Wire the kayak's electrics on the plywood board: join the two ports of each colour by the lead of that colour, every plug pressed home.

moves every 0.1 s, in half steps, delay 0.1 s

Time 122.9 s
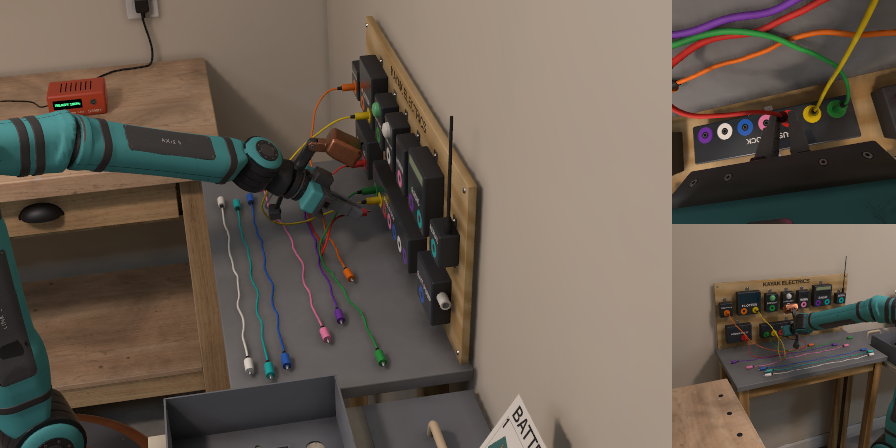C531 R506756682582555514483500599013

R518498503
hold
hold
hold
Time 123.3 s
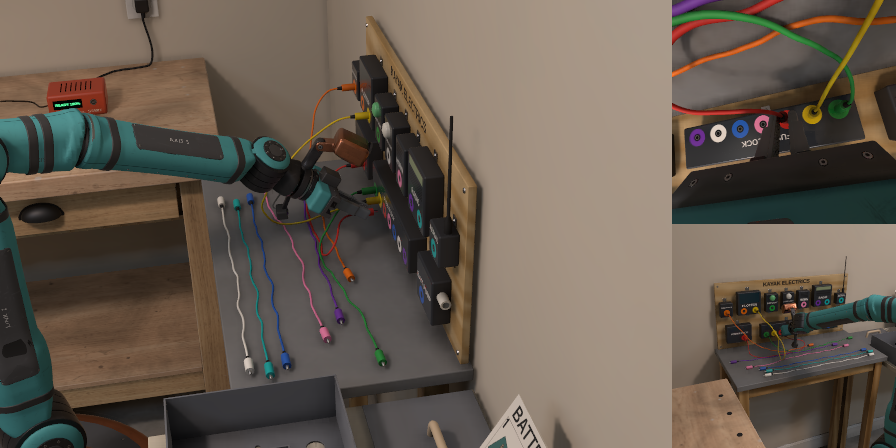C531 R508756683582555514483500599013

hold
R504498501500500498500
R510498502501498496500
R516498503
R520498503
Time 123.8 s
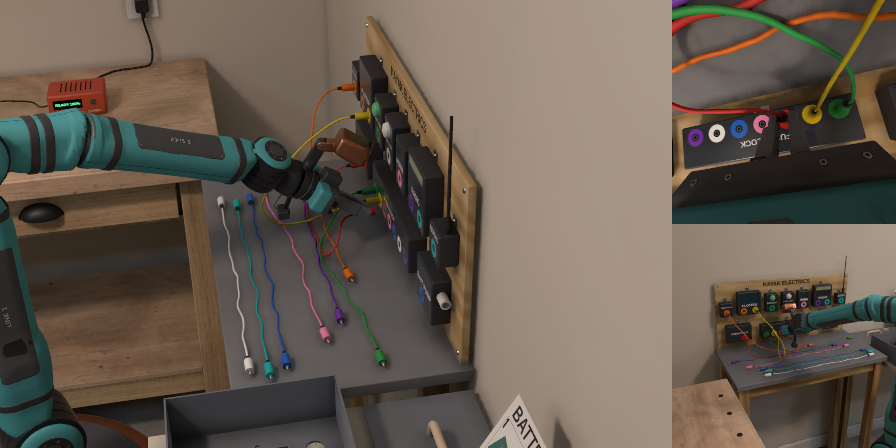C531 R509756683583554514483500598013

R522496503
R522498503
R522498502500500498500
R520500501
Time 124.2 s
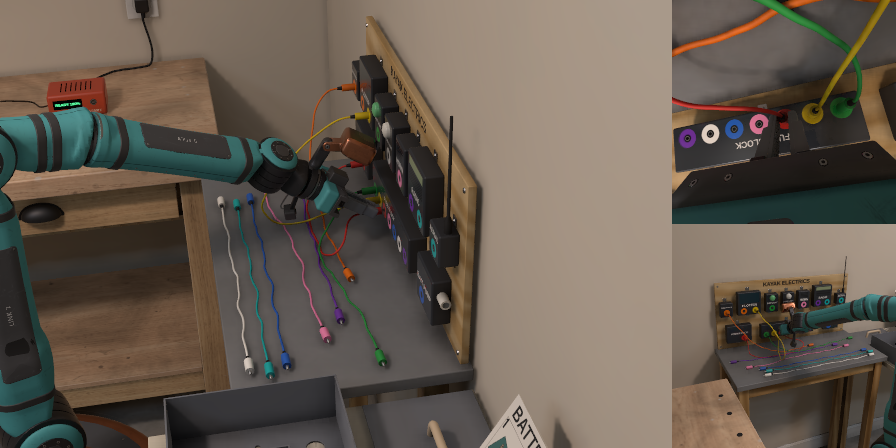C531 R512756684583554515482500598013

R520498501501500496500
R520500503
hold
hold
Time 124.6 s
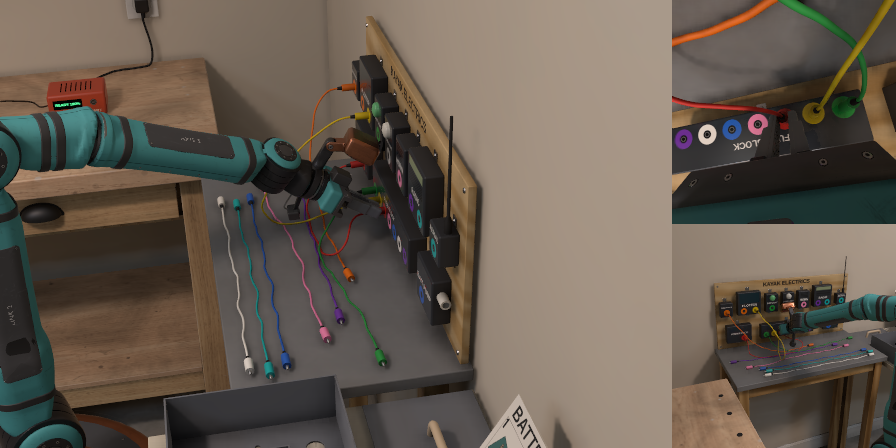C531 R514756684583553515482500598013

R506498501
R498496500500500500500
R496496499
hold
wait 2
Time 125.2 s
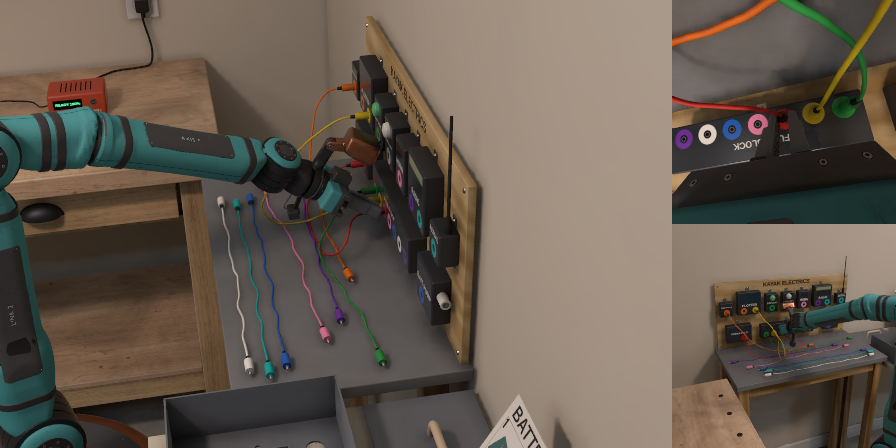C531 R514756684583554515483500598013

hold
R498496498500500500510
R498496498502500500509
hold
hold
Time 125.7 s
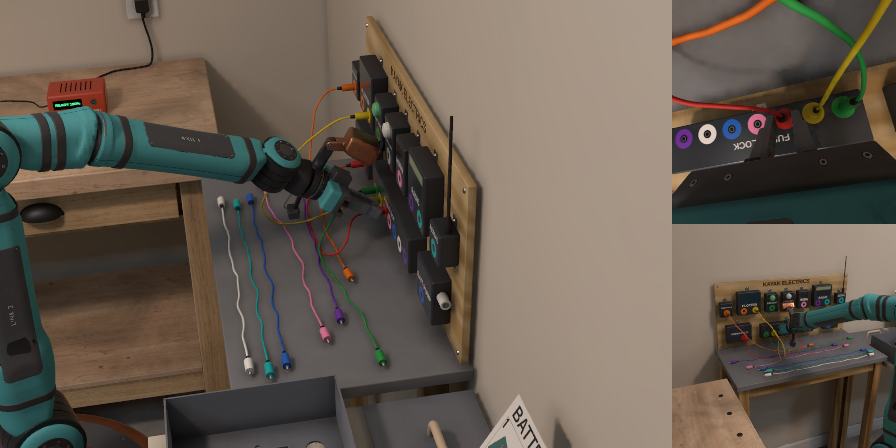C531 R514756684583554515483500598022

R492494497500500500500
R485486495
R474476488500504500500
R462466474500508500500
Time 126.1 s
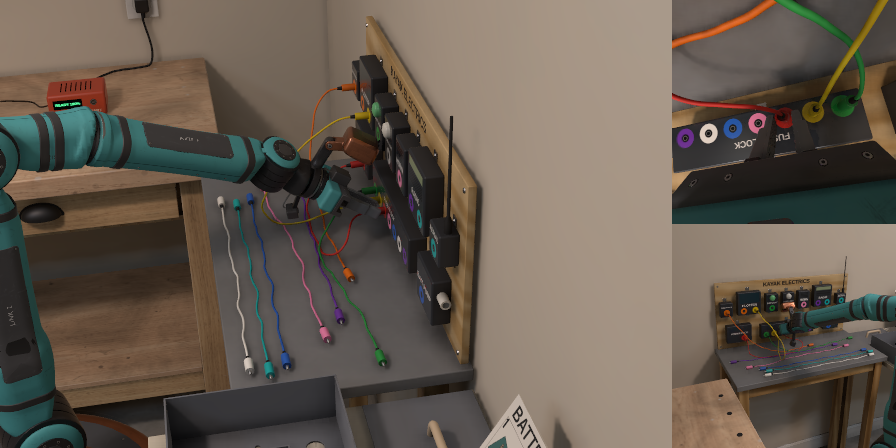C531 R513755684583554515483500598022

R456462448500520500500
R457464416500536502500
R468472383500554502500
R485486354500570502500
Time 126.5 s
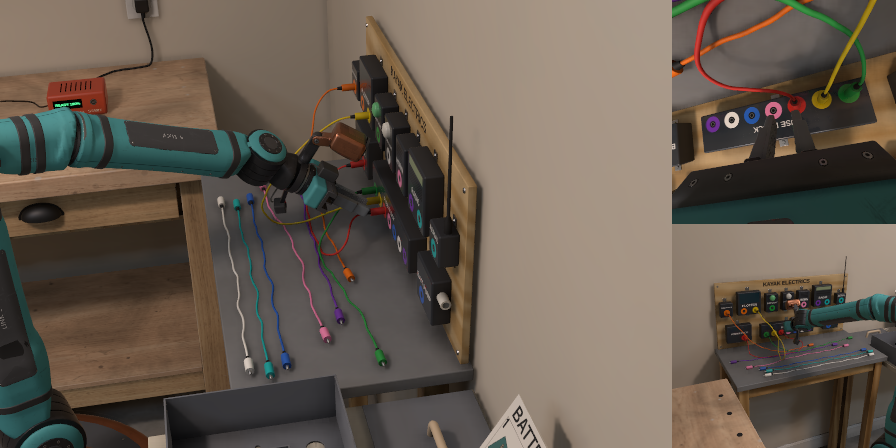C531 R507750676584554506493500600022

R497496327500584502500
R507502307500594502500
R509504291500602502500
R510506285500608502500
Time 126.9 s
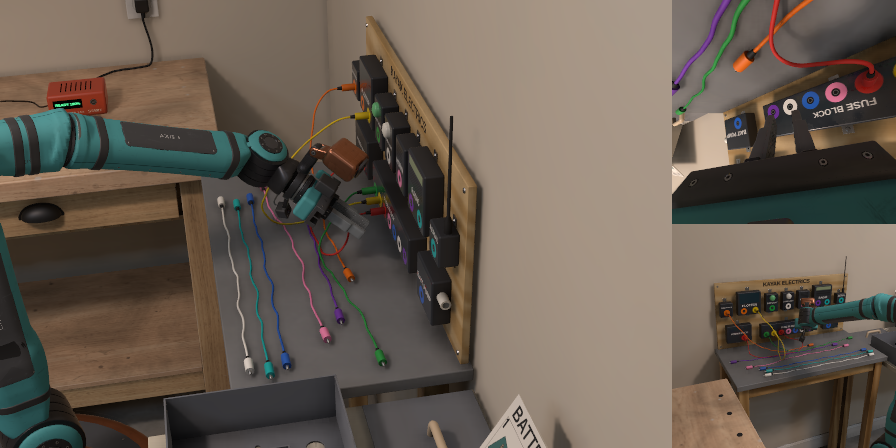C531 R507750652579555473533499594022

R508506283500608502500
R508506289500608502500
R506508298500602502500
R505512315500594502500
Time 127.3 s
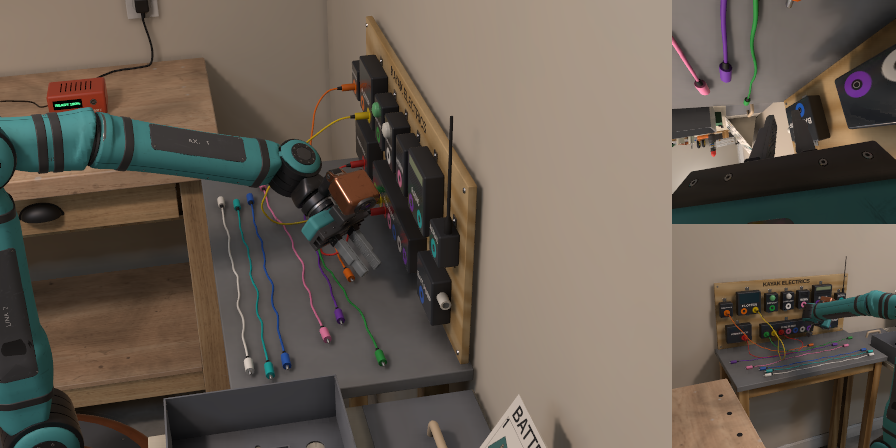C531 R509751621554557438576499565022

R504518337498580502500
R504528363498566502500
R502534397498548502500
R503538430
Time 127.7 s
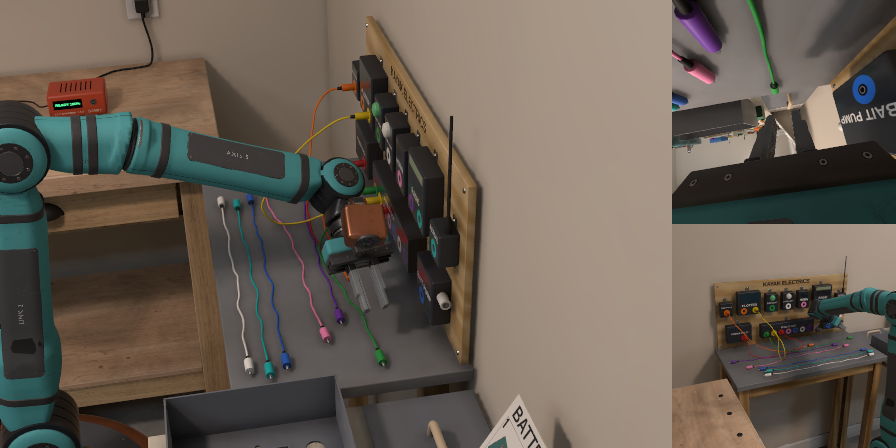C531 R510754597524557422596500530022

R501540458500516500500
R500540478
R500534490
R499526494
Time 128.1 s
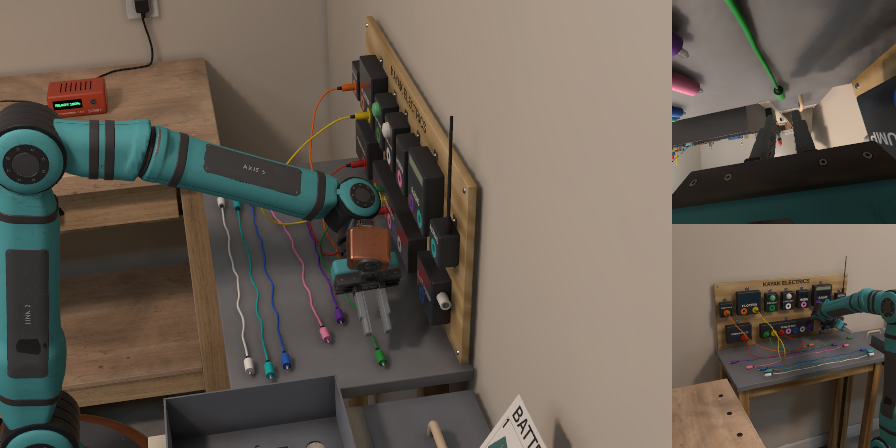C531 R510760590517557420598500520022

R498518498
hold
hold
hold
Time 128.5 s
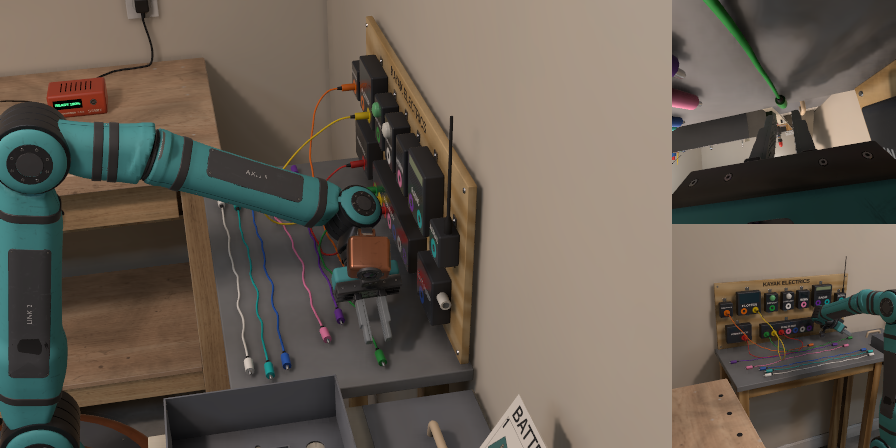C531 R510763590516557420598500520022

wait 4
R500498500
hold
hold
R499504494
R500510490
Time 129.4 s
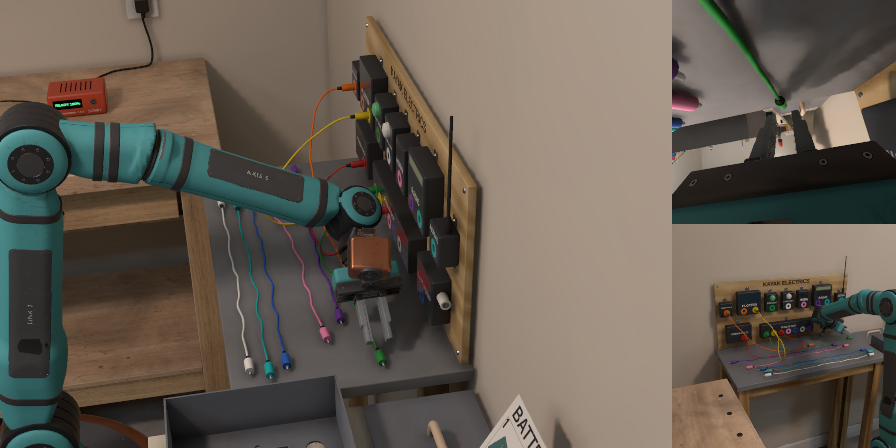C531 R511764590516557420598500520022

R501522484
R501528482
R500528486
R499524492
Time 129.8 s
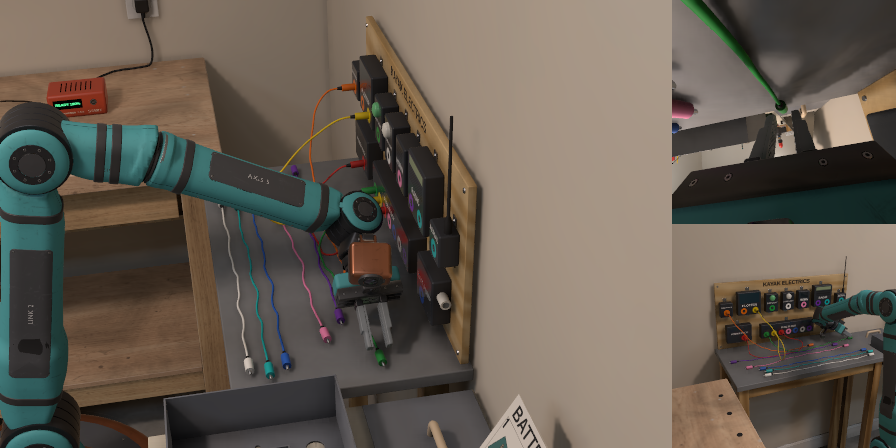C531 R511766588516558420598500520022

hold
hold
hold
R498500500500500500478
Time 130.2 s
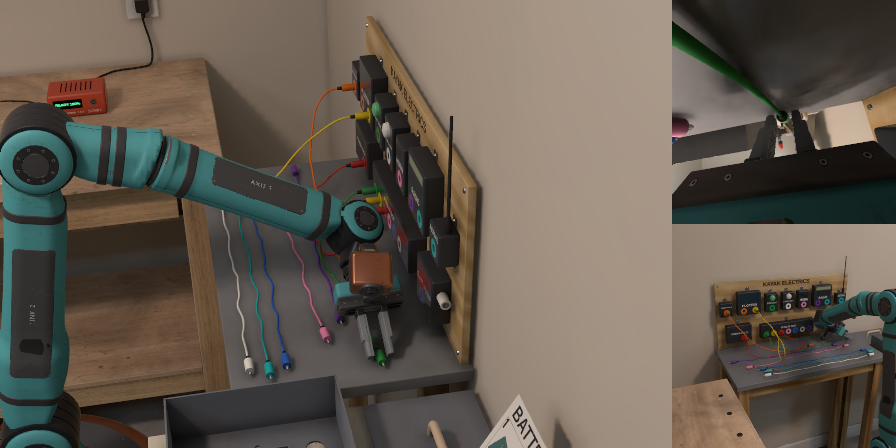C531 R511769587516557420598500520022

hold
hold
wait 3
R498482500
R498462502
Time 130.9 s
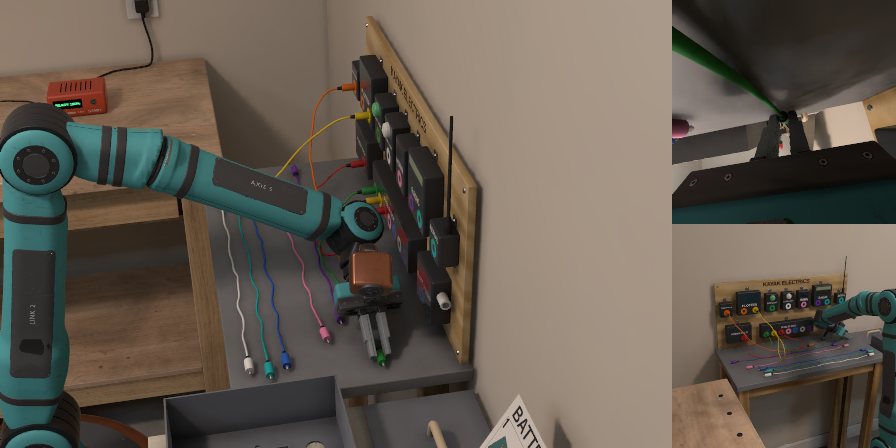C531 R511770587516557420598500520014

R496426512500496500500
R496394528500488500500
R493370556500476500500
R488360585500464500500
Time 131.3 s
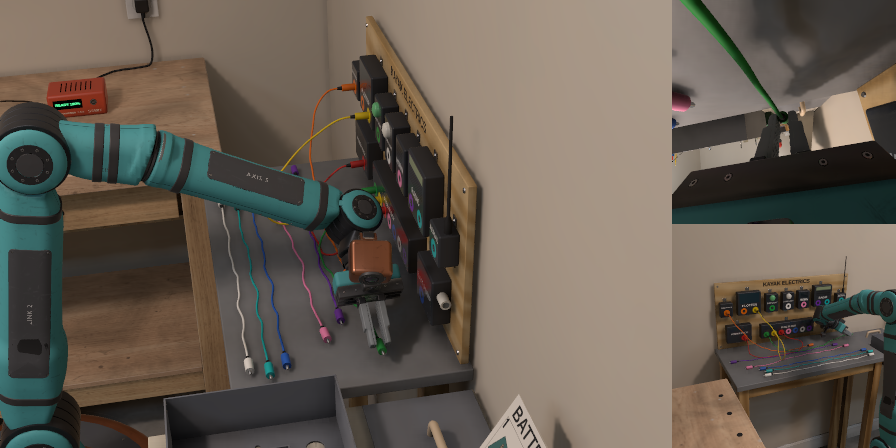C531 R511762588517557420598500521014

R485364619500450498500
R480372649500438498500
R480380675500426498500
R477382695500418498500
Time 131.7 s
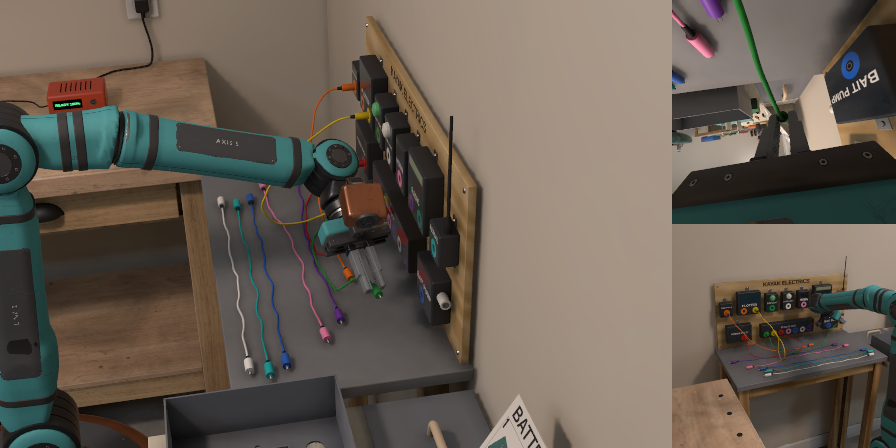C531 R509742603534557425591500542014

R475388709500412500500
R473396719500408500500
R470408724502406500500
R470422726502404498500
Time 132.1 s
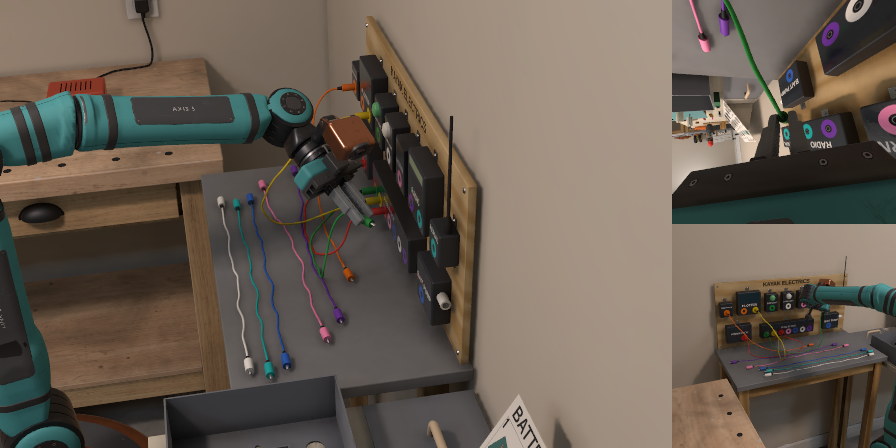C531 R506726633561557445566501575014

R471442720502406498500
R472464710502410498500
R475486694502418500500
R478504675502428500500
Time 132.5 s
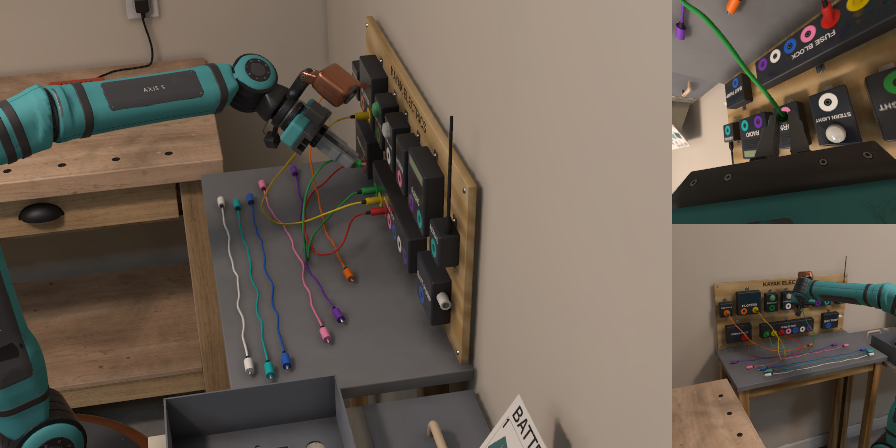C531 R502716665579557479525501597014

R488518648502440500500
R499528619502452498500
R513528583502466500500
R522526552502478500500
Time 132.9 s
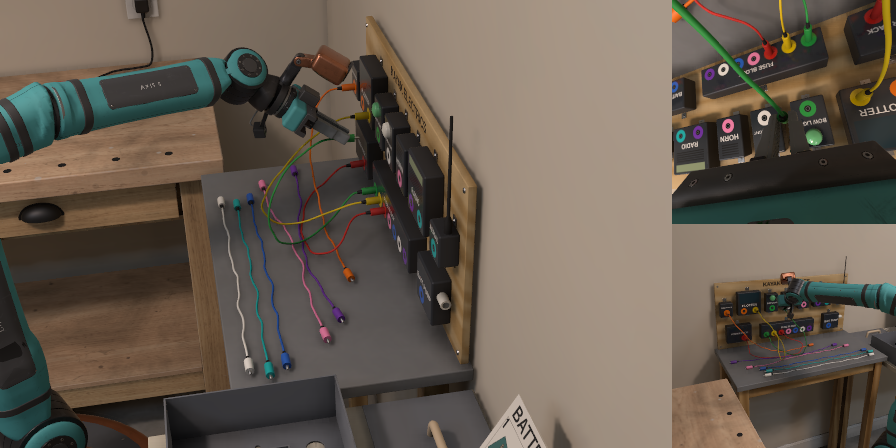C531 R500717689582557506492501600014

R530516527
R530510515
R527502506
R520498503
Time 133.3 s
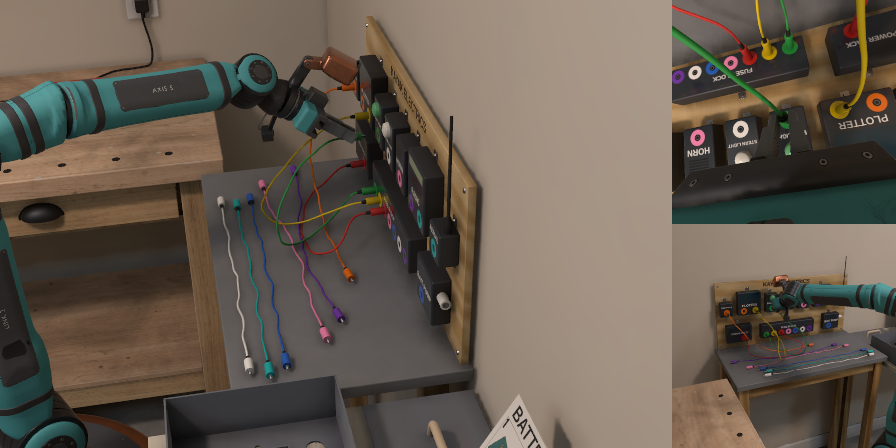C531 R504721696581557514483501599014

hold
hold
hold
hold
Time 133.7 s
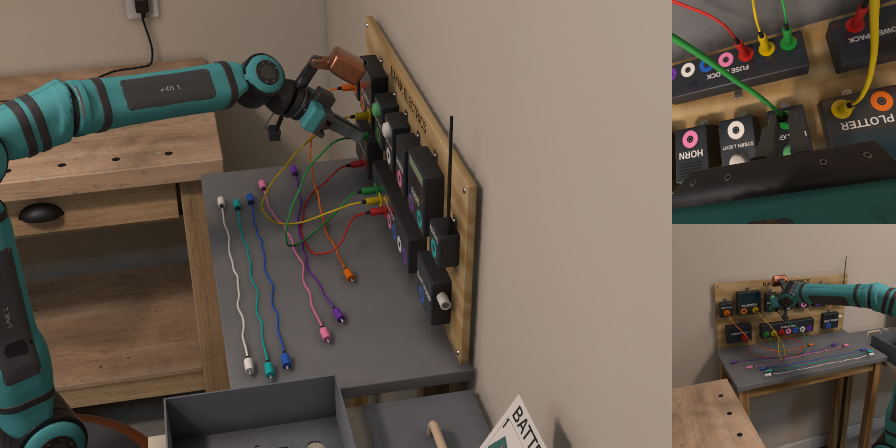C531 R506721696581557514483500598014

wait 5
R502498498
R507498497
R512498498
R516496501
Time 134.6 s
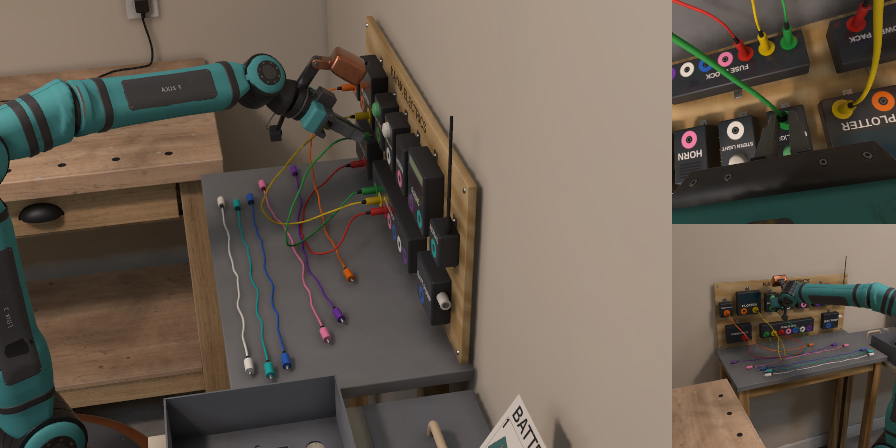C531 R507721696581557514483500598014

R520496501502500498500
R522496502
R522498502501500496500
R522498502501500496500
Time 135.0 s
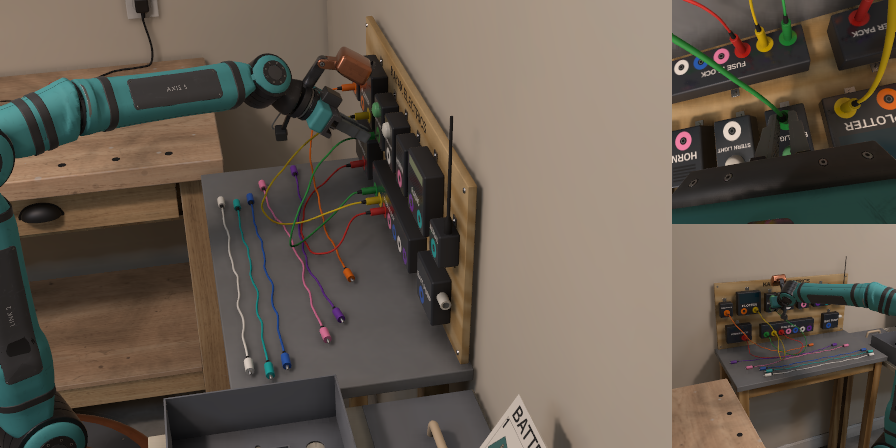C531 R510721697581557514483500598014

R520500501
R520500501
R518500501
hold
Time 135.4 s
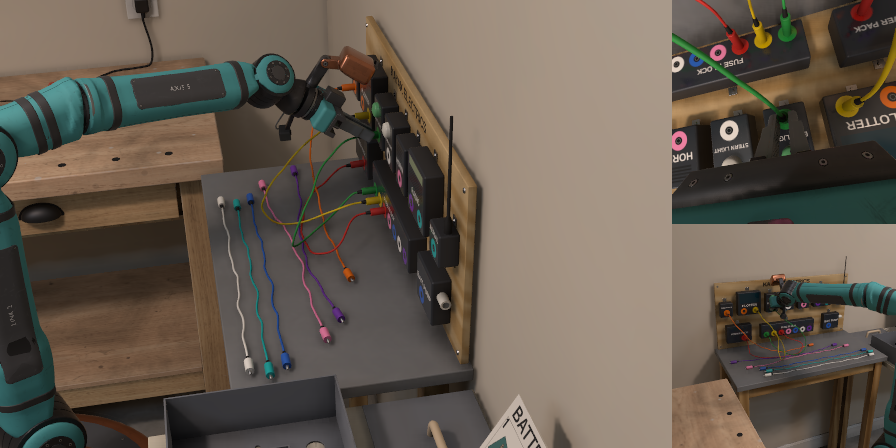C531 R511721697581557514483500598014

R504498499500500498500
R498498498500500500500
R496496497
hold
hold
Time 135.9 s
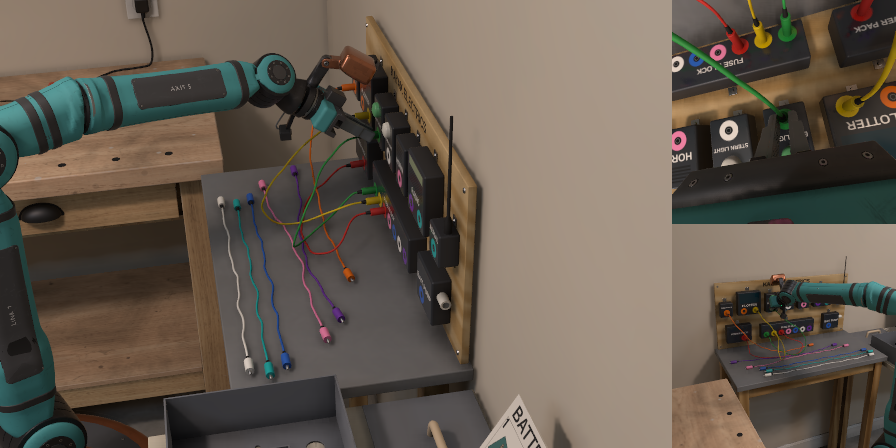C531 R511721697581557515482500598014

hold
R496498497500500500510
R496498497500500500508
hold
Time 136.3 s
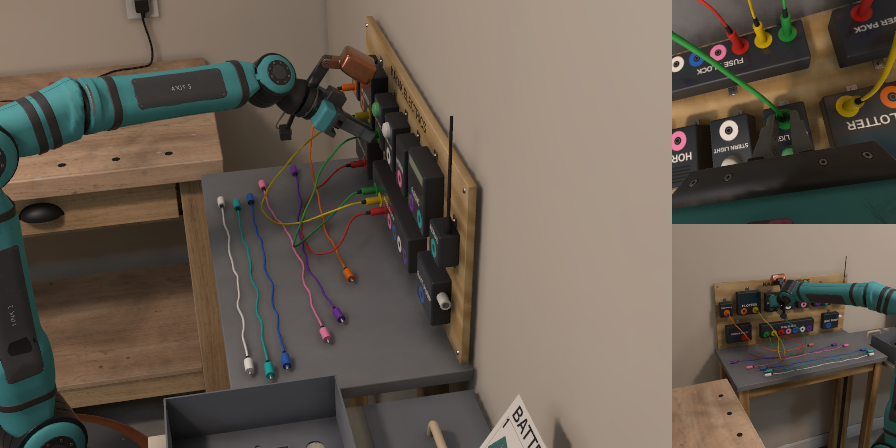C531 R511721697581557515482500598024

hold
R496496497
R490490496
R481478493500502500500
R466454482500506500500
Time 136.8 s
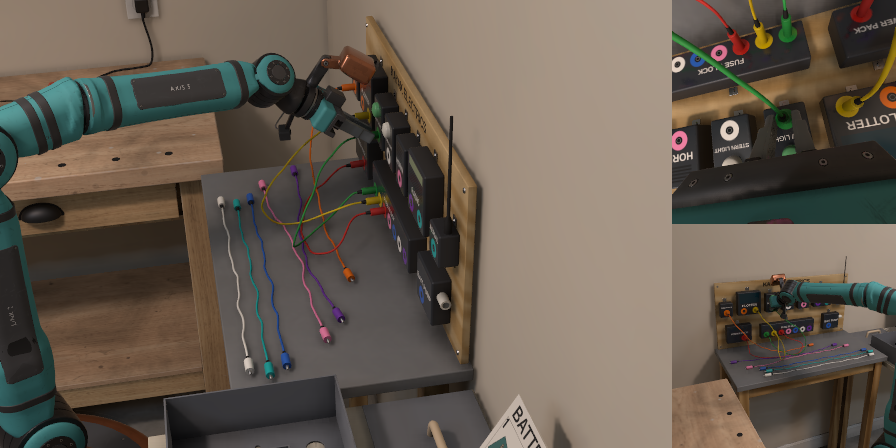C531 R511721697581557515482500598022

R452428468500510500519
R444404442500520500500
R442394418500530500500
R452410395500542500500
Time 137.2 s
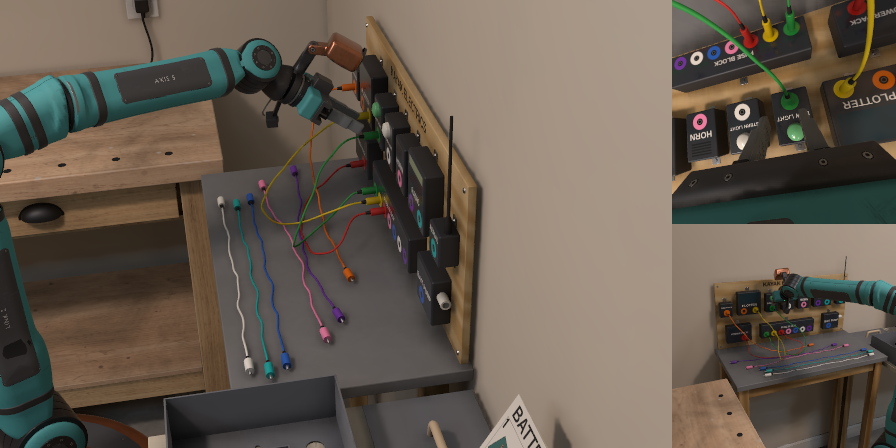C531 R505711692581557510488500599041

R461444378500550498500
R471518368500558500500
R476592360500560500500
R481668363498560500500
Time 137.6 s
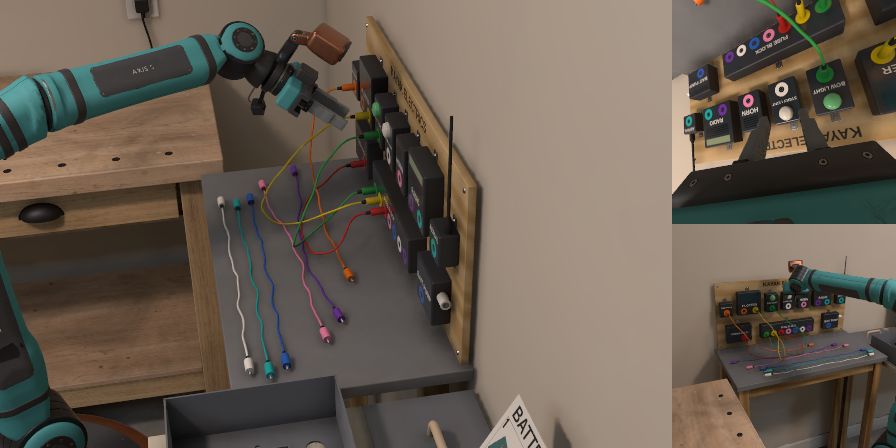C531 R499704675581557490512499599041

R484720370498556500500
R487744389498548500500
R492744408498538500500
R496706435498526500500
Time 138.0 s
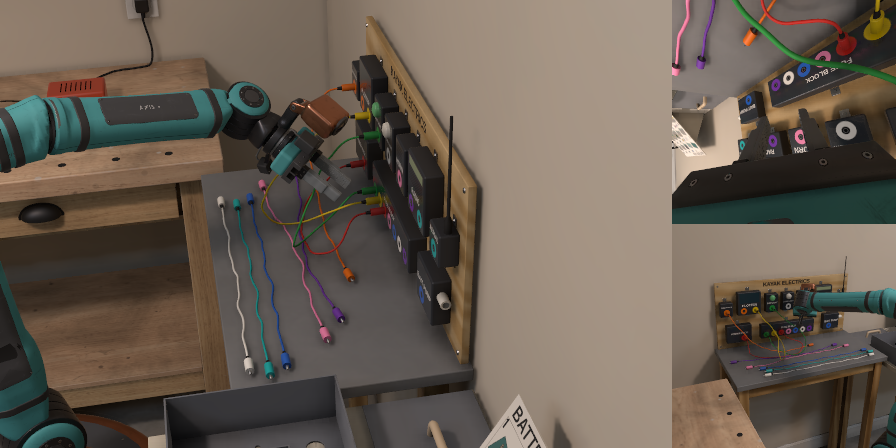C531 R497734657576557468539499592041

R500660460
R502608478
R500570488
R501544494
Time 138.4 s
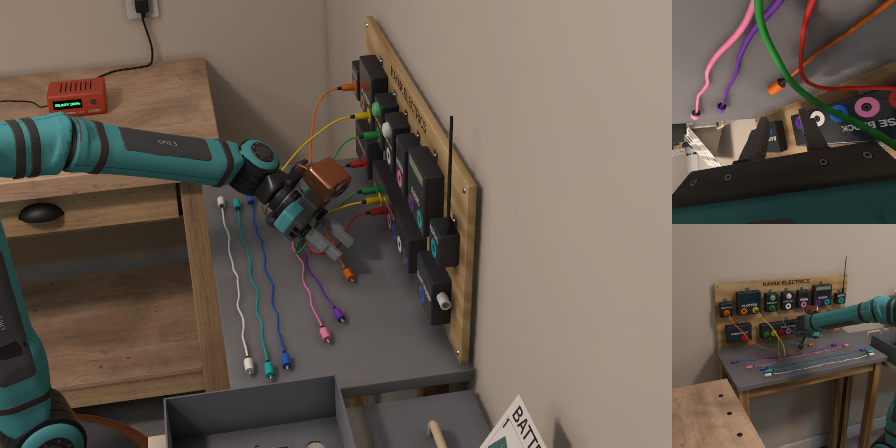C531 R498759650573557462546500589041

R498526498
R498512500
R498504500
hold
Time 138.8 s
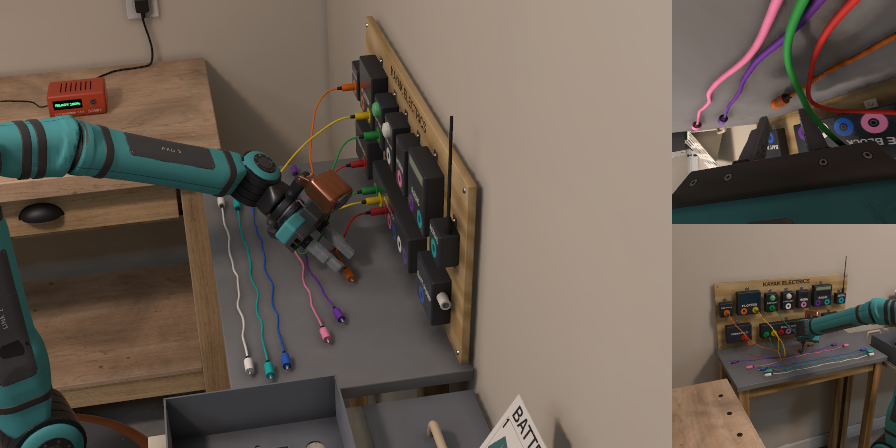C531 R498763650573557461547500588041

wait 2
R503504496
R507512493
R511522492
R514528490
